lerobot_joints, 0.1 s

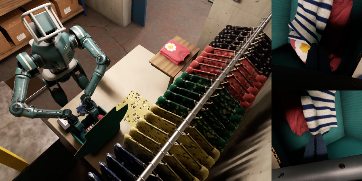R joints 75 43 -95 93 56 -51 -35, 575 -170 79, 49 17 -85, 86 9 51, 2. L joints 92 -1 -121 76 65 -54 8, 558 -49 77, 50 -4 -86, -86 -10 -50, 3. Torso joints 425. Base. Camera 1202 -282 1501, -38 38 -84, 67 74 3
{"right_j1.pos": 75.3, "right_j2.pos": 42.5, "right_j3.pos": -95.5, "right_j4.pos": 93.4, "right_j5.pos": 56.0, "right_j6.pos": -50.9, "right_j7.pos": -34.6, "right_grip.pos": 2, "left_j1.pos": 91.9, "left_j2.pos": -0.8, "left_j3.pos": -120.7, "left_j4.pos": 75.8, "left_j5.pos": 65.3, "left_j6.pos": -54.4, "left_j7.pos": 7.8, "left_grip.pos": 3, "t1.pos": 424.9, "forward.pos": 0.0, "left.pos": 0.0, "turn_left.pos": 0.0}

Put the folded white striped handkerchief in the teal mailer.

{"right_j1.pos": 75.4, "right_j2.pos": 42.4, "right_j3.pos": -95.4, "right_j4.pos": 93.5, "right_j5.pos": 56.0, "right_j6.pos": -51.0, "right_j7.pos": -34.4, "right_grip.pos": 5, "left_j1.pos": 92.0, "left_j2.pos": -0.8, "left_j3.pos": -120.9, "left_j4.pos": 76.2, "left_j5.pos": 64.4, "left_j6.pos": -54.4, "left_j7.pos": 8.7, "left_grip.pos": 5, "t1.pos": 424.9, "forward.pos": 0.0, "left.pos": 0.0, "turn_left.pos": 0.0}
